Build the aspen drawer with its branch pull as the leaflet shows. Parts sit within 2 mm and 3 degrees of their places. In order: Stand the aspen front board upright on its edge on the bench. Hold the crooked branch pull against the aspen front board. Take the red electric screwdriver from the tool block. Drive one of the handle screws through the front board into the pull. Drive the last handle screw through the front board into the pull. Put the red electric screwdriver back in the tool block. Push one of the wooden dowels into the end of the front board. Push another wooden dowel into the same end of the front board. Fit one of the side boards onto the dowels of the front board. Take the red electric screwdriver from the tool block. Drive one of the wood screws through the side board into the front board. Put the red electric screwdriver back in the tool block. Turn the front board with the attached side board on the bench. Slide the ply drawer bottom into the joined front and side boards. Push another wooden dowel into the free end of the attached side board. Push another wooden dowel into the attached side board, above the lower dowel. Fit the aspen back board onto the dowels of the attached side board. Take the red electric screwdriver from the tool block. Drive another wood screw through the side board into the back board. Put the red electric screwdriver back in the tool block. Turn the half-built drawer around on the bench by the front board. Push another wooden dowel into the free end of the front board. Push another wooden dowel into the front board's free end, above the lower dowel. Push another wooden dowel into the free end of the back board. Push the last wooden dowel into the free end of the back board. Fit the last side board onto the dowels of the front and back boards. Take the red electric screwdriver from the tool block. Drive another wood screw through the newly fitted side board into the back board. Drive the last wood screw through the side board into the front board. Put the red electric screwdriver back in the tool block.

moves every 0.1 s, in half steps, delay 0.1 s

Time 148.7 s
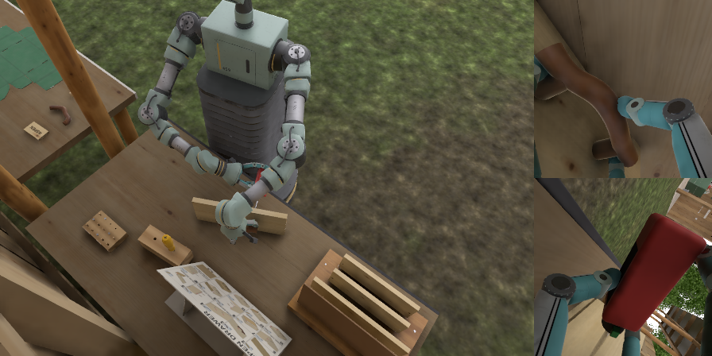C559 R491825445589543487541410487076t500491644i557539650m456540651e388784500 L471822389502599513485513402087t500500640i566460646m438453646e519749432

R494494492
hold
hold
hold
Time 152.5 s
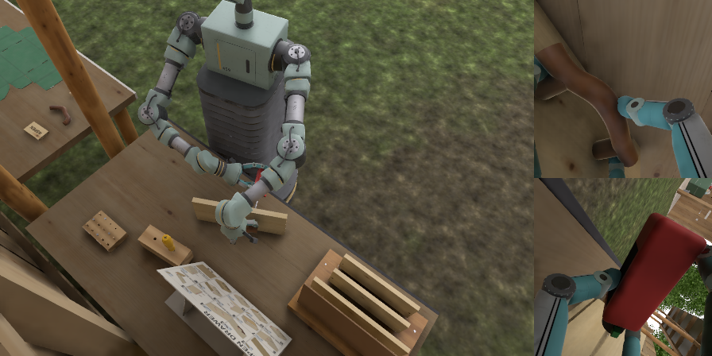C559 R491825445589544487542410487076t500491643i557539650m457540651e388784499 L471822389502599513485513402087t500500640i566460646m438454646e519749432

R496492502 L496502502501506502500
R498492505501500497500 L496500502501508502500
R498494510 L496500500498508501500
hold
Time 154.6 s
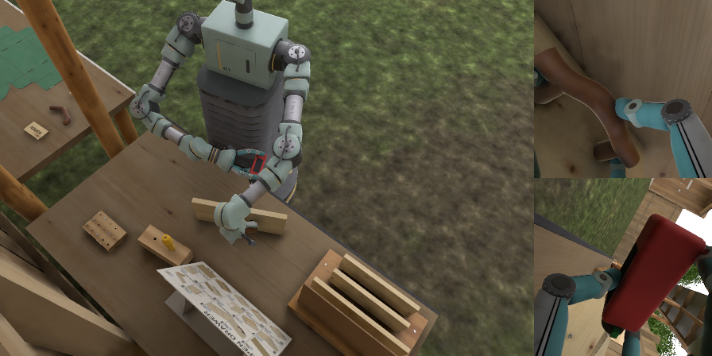C559 R486810453594523476520403484076t500491644i556539650m456540651e378788510 L471822389503599515480515403090t500498639i564454646m436455646e516749432

R402376466510538436500
R395388454517540437500
R390400445521542437500
R388414435527544439500
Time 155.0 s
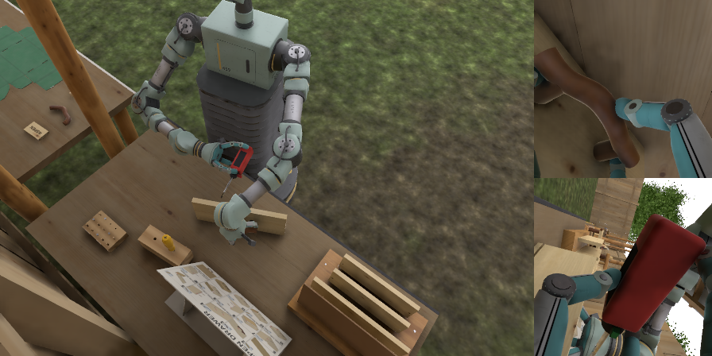C559 R472791447591495458485404478076t500491643i556539650m456540651e374797524 L471822389503599514480515403090t500498639i564454646m436455646e516749432

R386428427530546442500
R388442422533548443500
R391452418534548445500
R394462415535550446500
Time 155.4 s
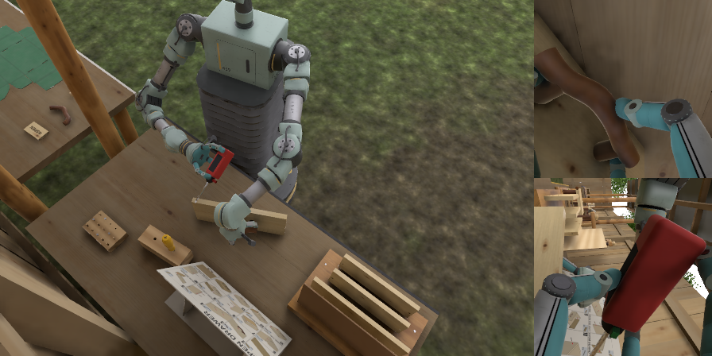C559 R455780435574479436451417472076t500491643i556540650m456540651e374802532 L471822389503599514480515403090t500498639i564454646m436455646e516749432

R398470413535550446500
R399476412533552447500e513498476
R400482410533552447500e520498467
R402484409530554446500e531500457
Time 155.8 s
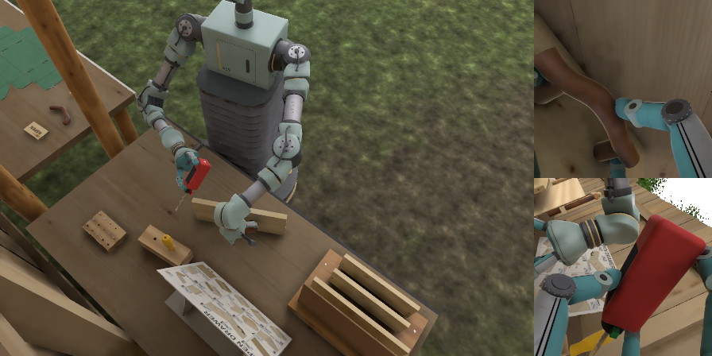C559 R438776421548475416424440475076t500491643i556540650m456540651e376803531 L471822389503599514480515403090t500498639i564454646m436455646e516749432

R405488405528554447500
R406492403526554446500
R407494400525554444500
R405496396521552442500
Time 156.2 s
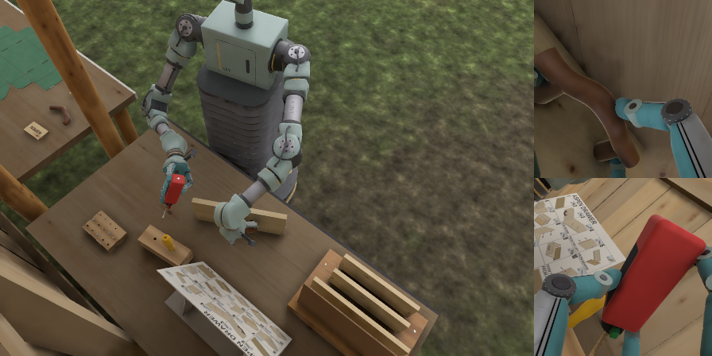C559 R423775406516480403406466491076t500491643i556540650m455540651e381804525 L471822389503599515480515403090t500498639i564454646m436455646e516749432

R410498397519552442500e623504418
R418504404515546447500e630498419
R431512418514540454500e624490426
R453522442509528467500
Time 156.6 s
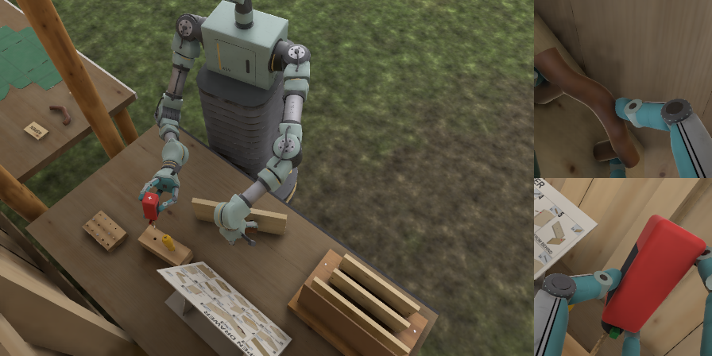C559 R408776390486489402401495514076t500491643i556540650m455540651e397805515 L471822389503599515480515403090t500498639i564454646m436455646e516749432

R473526466506518480500
R489524485
R496520495
hold
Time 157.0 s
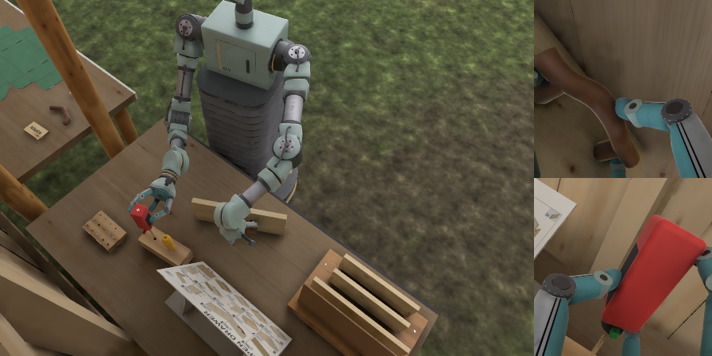C559 R403781384476495403403506524076t500491643i556540650m455540651e409804509 L471822389503599515480515403090t500498639i564454646m436455646e516749432

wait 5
R499494503
hold
hold
R499494503500502500500
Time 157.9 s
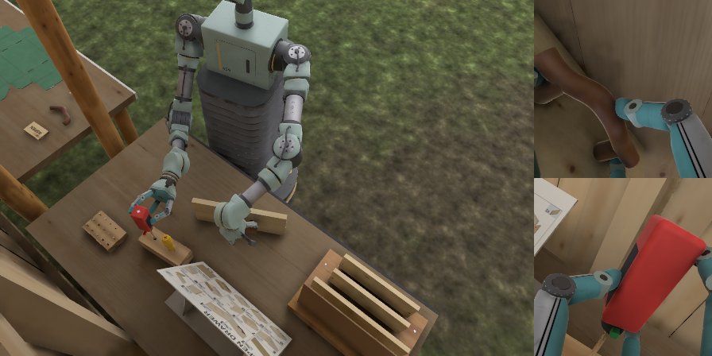C559 R403782384475495403403506524076t500491643i556540650m455540651e410805509 L471822389503599515480515403090t500498639i564454646m436455646e516749432

R499496503500504500500
R497498504500510500500
R497500504500512500500
R497502504500516500500
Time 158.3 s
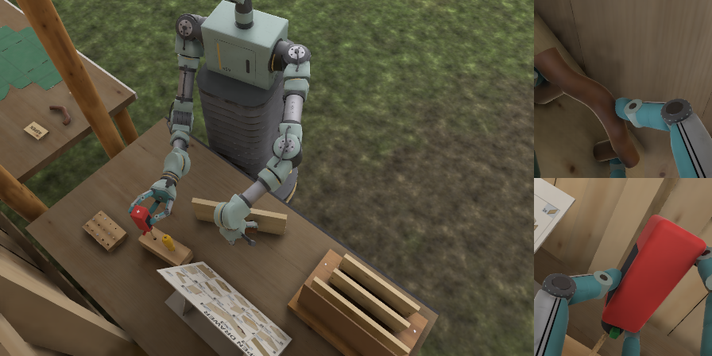C559 R402782384473495404404506527076t500491643i556540650m455540651e412805508 L471822389503599515480515403090t500498639i564454646m436455646e516749432

R495502504501516502500
R497502504501514502500
R498500505501512502500
hold
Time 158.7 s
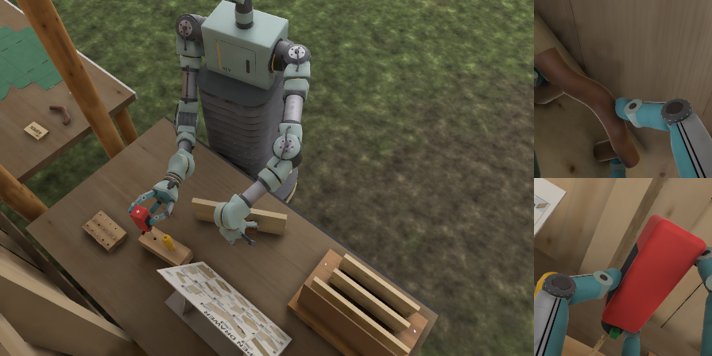C559 R402783384466495406406505534076t500491643i556540650m455540651e418805507 L471822389503599515480515403090t500498639i564454646m436455646e516749432

hold
hold
hold
hold
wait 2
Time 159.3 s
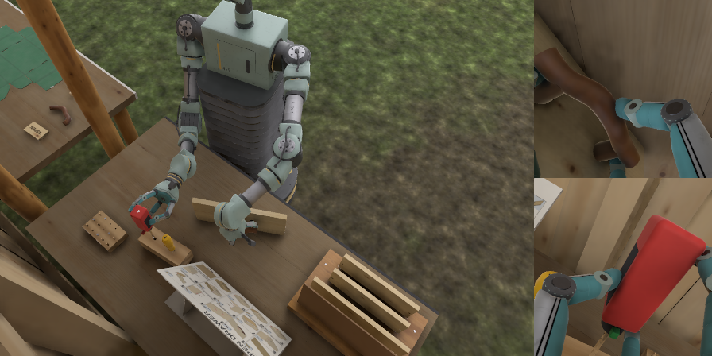C559 R402783384463495407407505537076t500491643i556540650m455540651e420805507 L471822389503599515480515403090t500498639i564454646m436455646e516749432

R499498503498500501500
R497502504
R497508504
R497512504
R499512503
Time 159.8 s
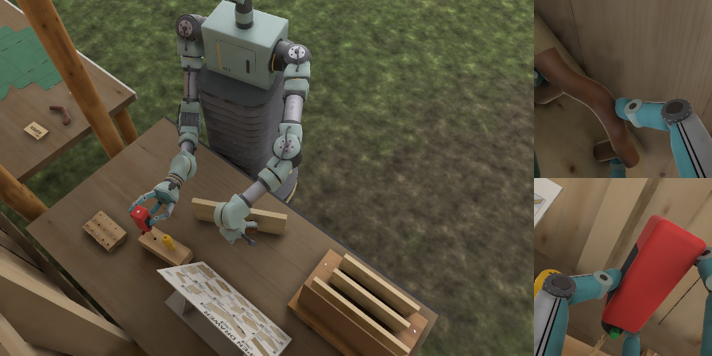C559 R402784384463495407407505537076t500491643i556540650m455540651e421805507 L471822389503599515480515403090t500498639i564454646m436455646e516749432

R499512503
R500512504
R500512504
R500512504
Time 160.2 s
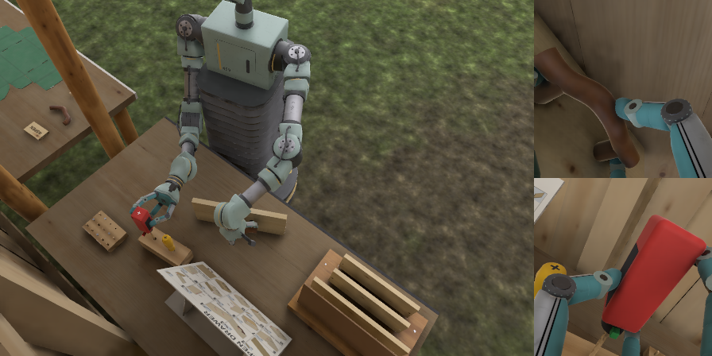C559 R402787384463495407407505537076t500491643i556540650m455540651e421806508 L471822389503599515480515403090t500498639i564454646m436455646e516749432

R499512503
R499512503
R499512503e501498497
R497518504e499500498
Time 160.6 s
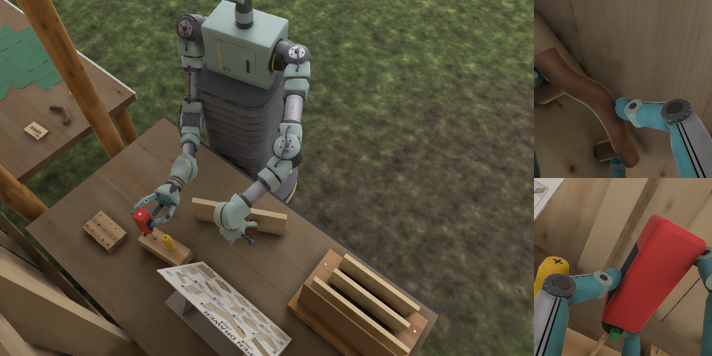C559 R402788384463494407407505537076t500491643i556540650m456540651e422806508 L471822389503599514480515403090t500498639i564454646m436455646e516749432

R496522502
R495526503
R496516502
R500508504497500499500
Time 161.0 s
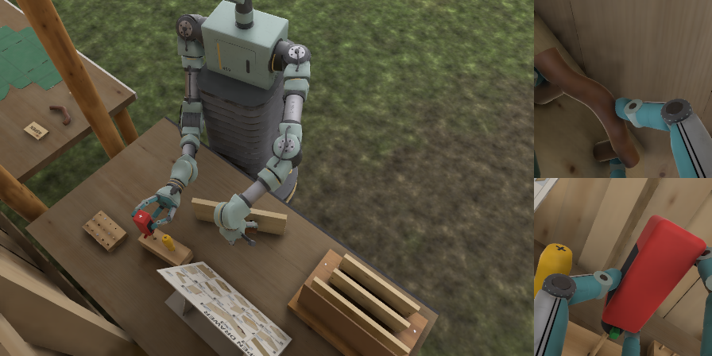C559 R402792384463495407407505537076t500491643i555540650m455540650e422807509 L471822389503599515480515403090t500498639i564454646m436455646e515749432

R500508504
R497512504
R499512503
R499512503
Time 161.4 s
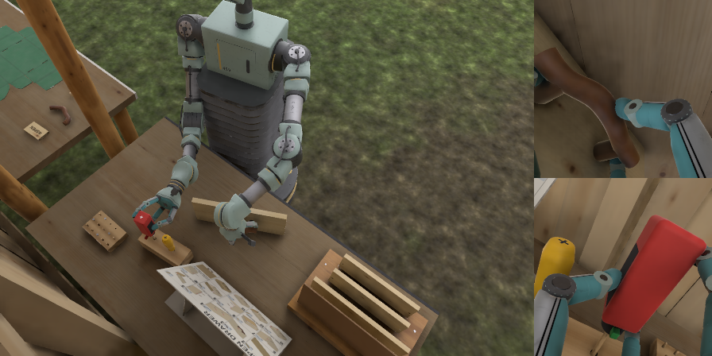C559 R402794384463495407407505537076t500491643i555540650m455540650e423807509 L471822389503599514479515403090t500498639i564454646m436455646e516749432

R499510503
R499510503
R497510504
R497512504
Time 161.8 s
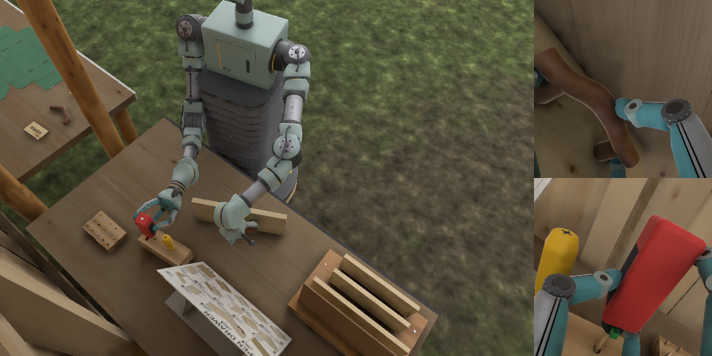C559 R402797384463495407407505537076t500491643i556540650m455541650e424807509 L471822389503599514479515403090t500498639i564454646m436455646e516749432

R497512504
R497512504
R497510504
R499508503
